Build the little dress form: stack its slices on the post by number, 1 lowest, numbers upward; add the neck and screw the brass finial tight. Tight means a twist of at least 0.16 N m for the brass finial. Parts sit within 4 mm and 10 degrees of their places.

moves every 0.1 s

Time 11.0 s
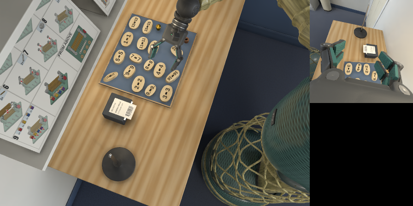C571 R508759384462566435414500550078e626746489

R476521538501498499500
R474523540501497500500e498510497
R473523541501498500500e496511496
R473523541501498499500e493509496
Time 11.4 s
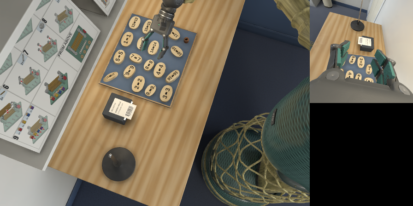C571 R497769402465567434412500547070e625750488

R473522541502498500500e491507496
R473524541502498500500e489508495
R473523541502498500500e487508494
R473523541502498499500
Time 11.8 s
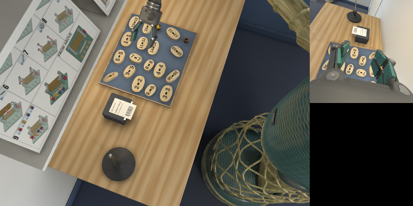C571 R485779420468568434410500543070e620754485

R473523541502498499500
R473523540502498500500
R473523540
R473523540502499500500
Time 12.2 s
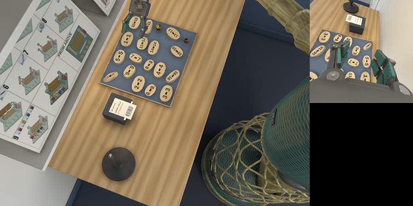C571 R474789438471569434408500540070e612756482

R474522540502498500500e472507486
R477518534502498500500
R481516527502499499500
R486511520
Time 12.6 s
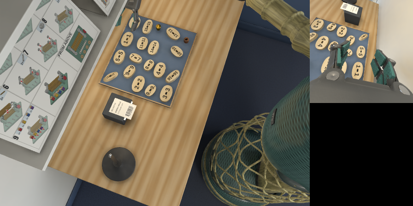C571 R465797452474570433407501537070e600758476

R490508514502500500500
R493504510
R495503506501500500500
R496502504
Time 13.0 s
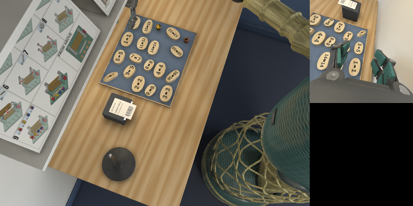C571 R462799456474570434407500537070e596758473

R497501503
R498501503
hold
R500501500
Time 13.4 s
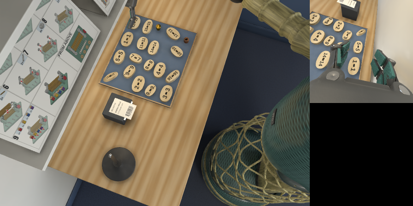C571 R461800457474571434407500537070e594758473

R500500500
hold
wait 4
R499499499
hold
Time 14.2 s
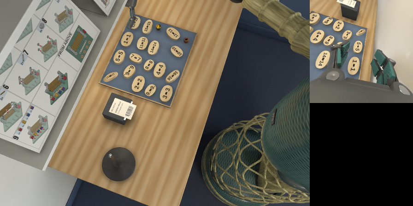C571 R461800457474571434407500537070e594757473

hold
hold
R501512499500499500500
R502525500
R502537500500499500500
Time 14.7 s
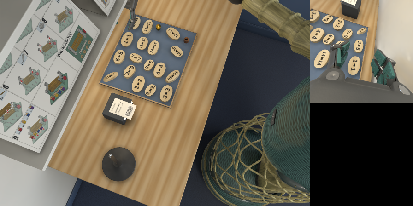C571 R461805457475571434407500536070e594759472

R502540500500498500500
R503536500
R503527500
R502518500
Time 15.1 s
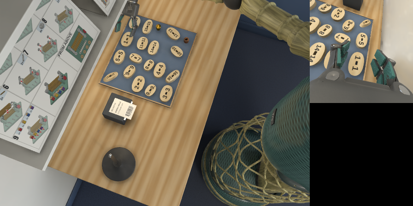C571 R462821458476570433406500534070e592765469

R501512499501499500500
R500507500
R500504500
R501502500
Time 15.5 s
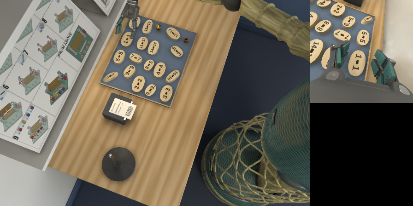C571 R462824458476571433406500534070e592766468

R501502499
hold
hold
hold
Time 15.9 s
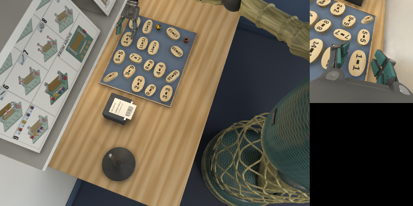C571 R463825458476571434406500534070e592766468

R500507500
R500515500
R499520500
R499518500
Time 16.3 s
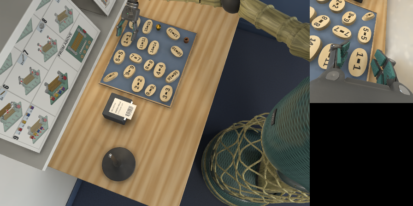C571 R463831458476571434406500534070e590768466

R500513499
R501508499
R500504499
R500503500
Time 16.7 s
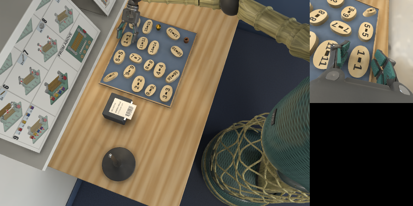C571 R462835458476571434406500534070e590770465

R500501500
hold
hold
hold
R500500499500500500478
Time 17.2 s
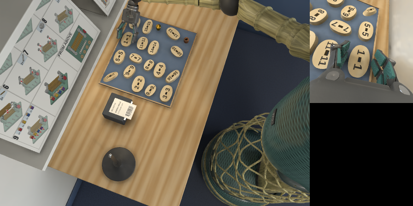C571 R462835458476571434406500534070e589770464

hold
hold
hold
hold
hold
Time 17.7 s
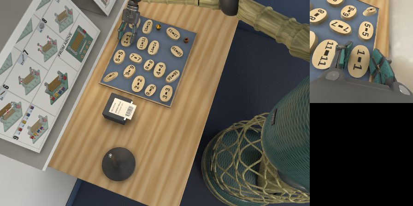C571 R462835458476571434406500534057e589770464

R500493499e503502500
R500481499e506497504
R501470493
R501461482
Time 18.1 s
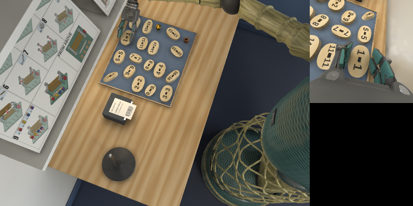C571 R463828457476571434406500534057e592768467

R501462469
R501468459
R501474452
R501476451
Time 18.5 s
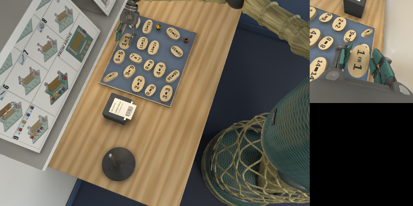C571 R463815441476571434406500534057e596765471

R502475450
R502475449e502499501
R501476449e497501498
R501477450
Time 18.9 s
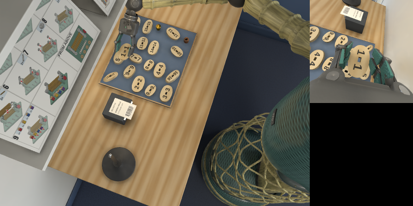C571 R464805419476571434406500534057e597764472

R501476451
R502476450
R502476450
R502476450e488497494
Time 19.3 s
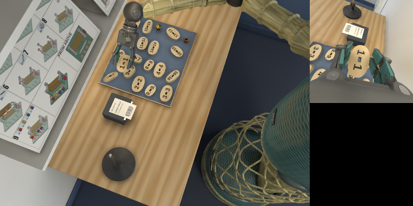C571 R464794398476571434406500534057e593761470

R501477451e486498492
R501476450e484496491
R502475449e483494490
R502476450
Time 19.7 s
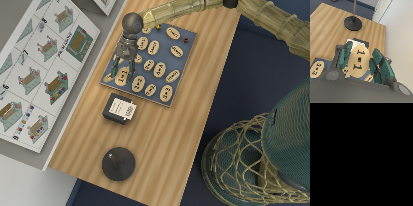C571 R465784377476571434406500534057e586760466

R501476450
R501477451
R502477451e478494485
R502476451e477494483
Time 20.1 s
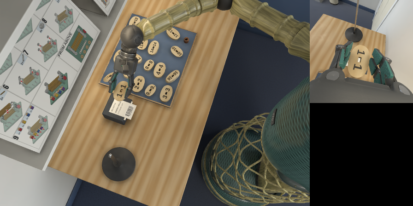C571 R466774355477571434406500534057e576756460

R502477450e476491482
R502476450e476490481
R502477450e475491478
R501476451e475489477
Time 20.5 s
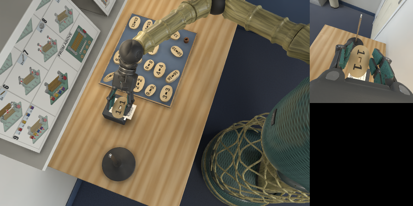C571 R466764334477571434406500534057e565752452

R501480455e477490478
R502486461
R502493469
R501497477
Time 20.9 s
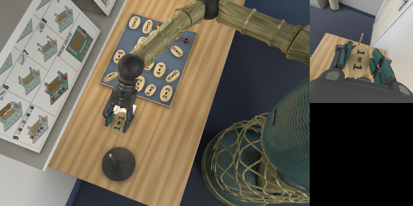C571 R467758317477571434406500534057e556748443

R500499484
R500500489
R500501492
R501501494
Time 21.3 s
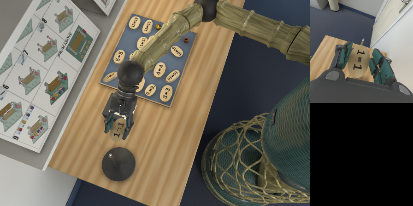C571 R467758311477571434406500534057e554747440

R501501495
hold
R500500498
R500500498
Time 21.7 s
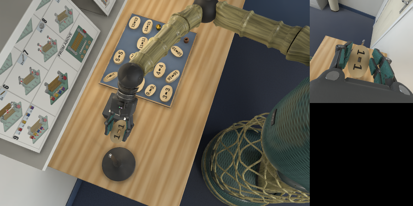C571 R467758310477571434406500534057e553747439

hold
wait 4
R500500500
hold
hold
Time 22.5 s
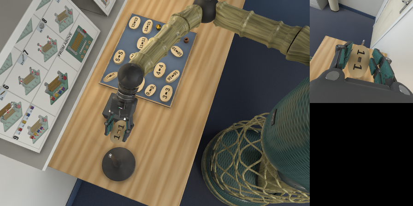C571 R467759310477571434406500534057e553747439

R497500490
R493501480e489502483
R490501472e485502476
R488501469
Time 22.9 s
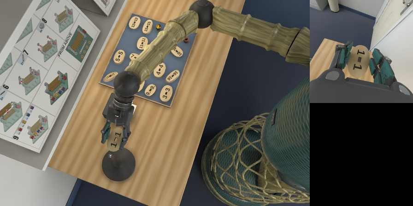C571 R464759301477571434406501533057e549748433

R488500470500501501500
R490500472
R493502480
R495504488
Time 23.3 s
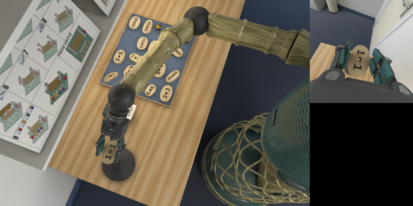C571 R460760291476571434406500534057e543746423

R497505496
R499503499
hold
hold
hold
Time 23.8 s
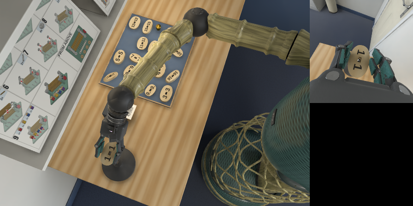C571 R459761290476571434406500534057e543747422

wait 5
R499504499
R498507497
R498509497
R498509498
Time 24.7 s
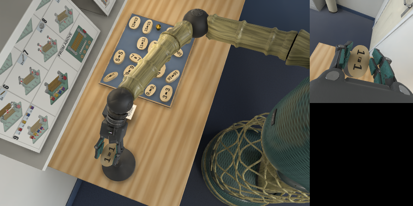C571 R458764289476571434406500534057e543748421

R499509499
R500509500e502509499
R500509500
R500509500
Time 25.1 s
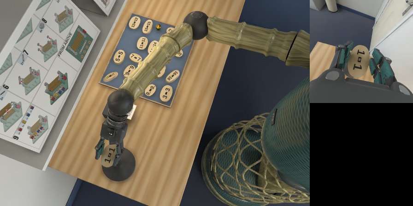C571 R458768289476571434406500534057e543751421

R500515500
R501525500
R500535500
R500540500
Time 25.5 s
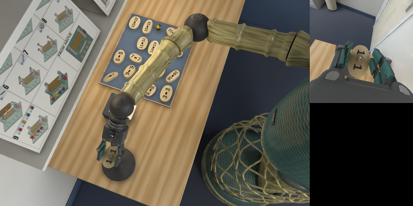C571 R458778289476571434406500534057e545756421

R500542500e507525497
R500542500
R500543500
R499543500
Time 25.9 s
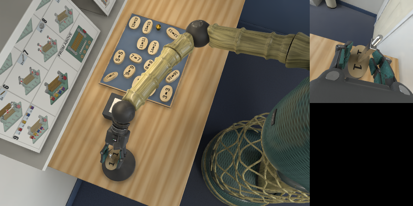C571 R458796289476571434406500534057e548766420

R500543500e508523495
R500543500
R499541500
R499535500
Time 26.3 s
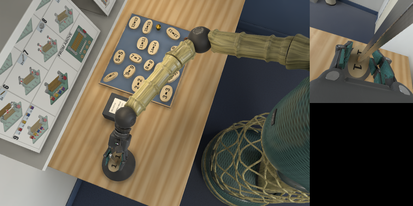C571 R458814289476571434406500534057e551775418

R499525500
R499517500
R499509500
R499505500
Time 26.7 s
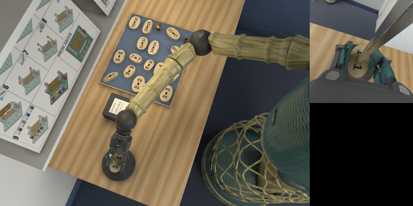C571 R458822289476571434406500534057e552778417

R499503500
hold
hold
R499503500500500500510
R499503500500500500508
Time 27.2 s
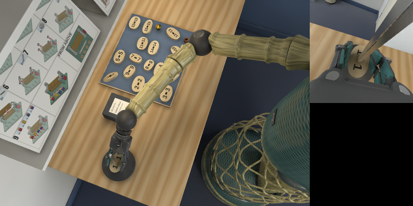C571 R458823289476571434406500534062e552778417

hold
hold
R503496505
R506492515e507500514
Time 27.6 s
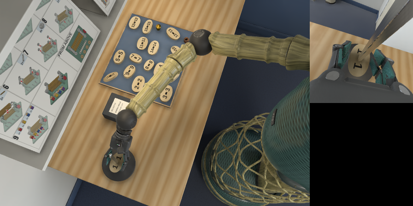C571 R459822290476571434406500534065e553778417

R509489526
R512486534
R512483539
R513482542e519492535
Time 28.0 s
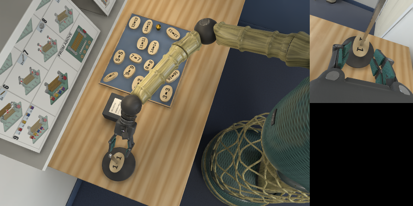C571 R464816306476571434406500534065e559775430

R512483544e521493534
R511484547e522492534
R510484548e523491534
R510485549e524490533
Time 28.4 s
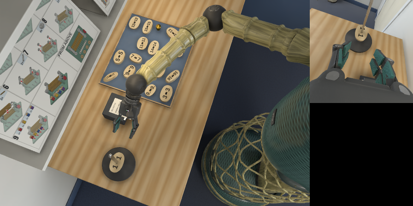C571 R468809326476571434406500534065e568772445

R509487550e525491531
R509490552e527492530
R509497552e529495528
R509503552e530497526
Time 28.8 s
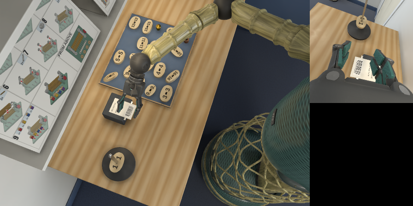C571 R472806348476571434406500534065e580769458

R509510551e530500523
R508517549e528502519
R508522547e527505516
R508526546e527506514
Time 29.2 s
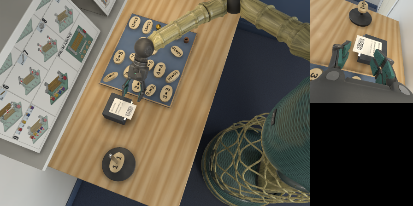C571 R476814369476570433406500534065e593769467

R507526543e524506511
R507525539e521505509
R506521533e517504507
R504515524
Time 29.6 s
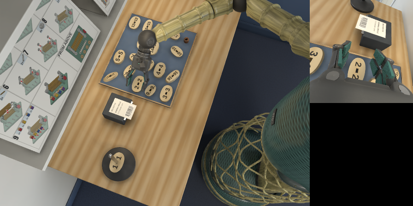C571 R479823385476570433406500534065e602772471

R502509516
R502507510
R501504506
R501502504
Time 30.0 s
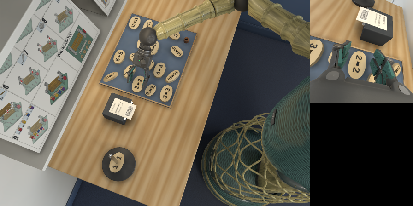C571 R479826390476570433406500534065e604772472

R501501502
R500501501
hold
R500500500
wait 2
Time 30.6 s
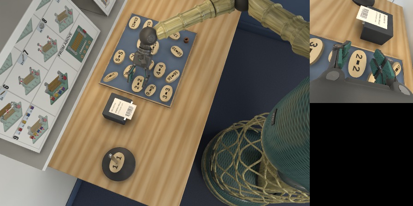C571 R480827390476571433406500534065e605772472

hold
R500507501
R500515502
R500518502
